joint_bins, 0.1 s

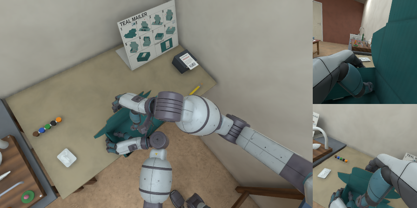R joints 49 18 -39 115 25 -94 51, 649 36 275, -2 24 -97, 100 6 -1, 81, tips 21 7 153, 30 108 155, 6 109 154. L joints 27 8 -44 91 -50 -102 138, 658 107 42, 71 22 -67, 9 -97 -22, 25, tips 30 -33 152, 30 -80 154, 6 -76 153. Torso joints 550. Base. Camera 456 173 950, 22 -37 -90, -62 -76 16

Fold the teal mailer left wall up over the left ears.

128 128 128 128 128 128 128 175 128 128 128 128 128 128 128 128 128 128 128 128 128 128 128 128 22 128 128 128 128 128 128 128 128 128 128 128 128 128
